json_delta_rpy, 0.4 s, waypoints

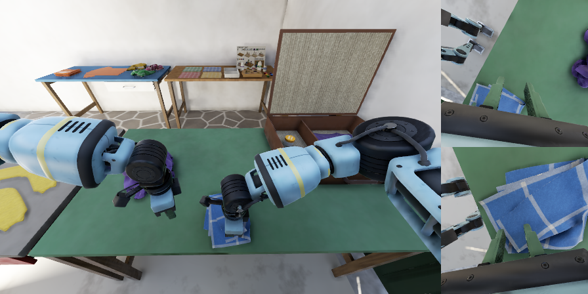R 365 -36 844, -1 1 -100, 100 -2 -1, 34. L 384 152 940, 0 -1 -100, 93 36 -1, 37. Base. Head 0 41. Camera 169 0 1377, 75 0 -66, 0 -100 0

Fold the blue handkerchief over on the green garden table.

{"right": {"position": {"x": -0.5, "y": -0.6, "z": 4.9}, "rotation": {"roll": 0.0, "pitch": 0.2, "yaw": 0.9}}, "left": {"position": {"x": -0.2, "y": -0.8, "z": -0.1}, "rotation": {"roll": 0.0, "pitch": 0.0, "yaw": -0.2}}, "base": {"forward": 0.3, "left": -0.1, "turn_left": 0.0}, "head": {"pan": 0.0, "tilt": 0.1}}
